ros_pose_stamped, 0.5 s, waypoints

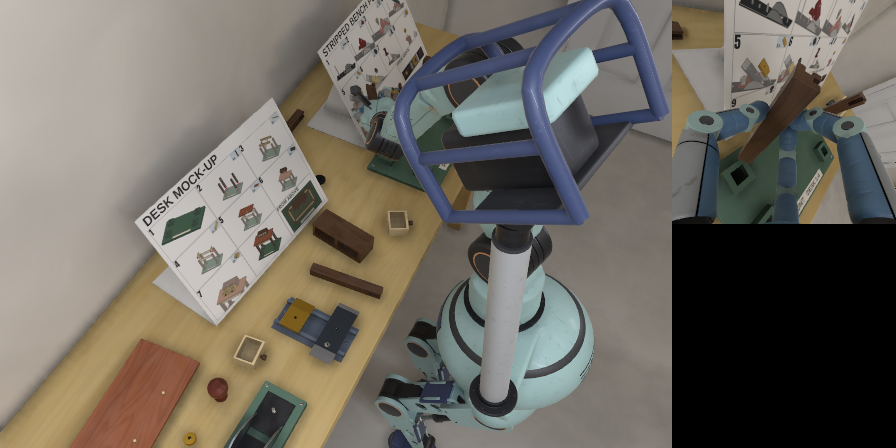R 386 -296 171, 44 -78 -44, -80 -56 20, 16, tips 0 -24 146, 8 9 143, -7 9 143. Base. Camera -40 721 1167, 28 -52 -80, -88 -48 1
pose: {position: {x: 0.3862, y: -0.2956, z: 0.1714}, orientation: {x: 0.775, y: -0.343, z: 0.426, w: 0.317}}
gripper: {position: 0.0158}
thumb: {thumb_x: 0.0000, thumb_y: -0.0244, thumb_z: 0.1465}
index: {index_x: 0.0084, index_y: 0.0088, index_z: 0.1426}
middle: {middle_x: -0.0069, middle_y: 0.0087, middle_z: 0.1431}
base: {forward: 0.0000, left: 0.0000, turn_left: 0.000}

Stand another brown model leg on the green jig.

pose: {position: {x: 0.3679, y: -0.2941, z: 0.1749}, orientation: {x: 0.666, y: -0.437, z: 0.422, w: 0.432}}
gripper: {position: 0.0018}
thumb: {thumb_x: 0.0000, thumb_y: -0.0142, thumb_z: 0.1429}
index: {index_x: 0.0077, index_y: 0.0038, index_z: 0.1411}
middle: {middle_x: -0.0054, middle_y: 0.0028, middle_z: 0.1413}
base: {forward: 0.0000, left: -0.0001, turn_left: 0.000}
